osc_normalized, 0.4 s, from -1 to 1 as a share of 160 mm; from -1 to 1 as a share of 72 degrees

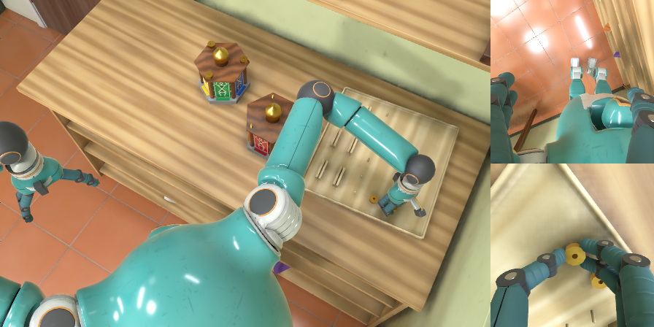R 17 -616 27, 0 0 -100, 5 100 0, 14, tips 0 -15 145, 12 17 146, -12 16 146. L 300 146 376, 0 0 -100, 0 -100 0, 126, tips 0 75 145, 12 -74 147, -12 -74 147. Base. Camera -225 -51 1257, 41 -19 -89, -47 -88 -3

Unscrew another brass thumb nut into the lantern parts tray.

[0.001, 0.001, -0.022, 0.000, 0.000, 0.000, 1.00, 0.000, -0.008, 0.003, 0.000, -0.010, -0.009, 0.000, 0.000, 0.000, 0.000, 0.000, 0.000, 0.000, 0.000, 0.000, -1.00, 0.000, 0.000, 0.000, 0.000, 0.000, 0.000, 0.000, 0.000, 0.000, 0.000, 0.000, 0.000]
